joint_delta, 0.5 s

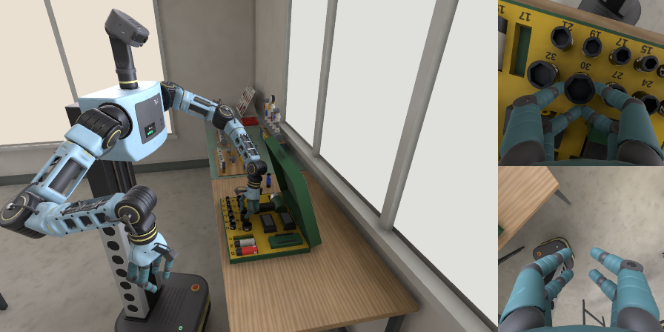R joints -33 51 40 119 62 -105 112, 302 -477 260, 0 0 -100, -34 -94 0, 24, tips 18 -20 131, 19 21 131, -19 20 131, -19 -20 131. L joints 68 18 -111 62 98 -57 -15, 460 90 59, -17 -14 -97, -55 84 -2, 35, tips 19 24 131, 19 -27 131, -19 -5 125, -19 5 125. Torso joints 851. Base. Camera 605 -919 812, -12 88 -45, 99 13 -1

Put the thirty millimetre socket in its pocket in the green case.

R500500500500500500500499i500500500m500500500r500500500 L483487504469502504483485t500474489i502542479m500518489r500482489 B500500500
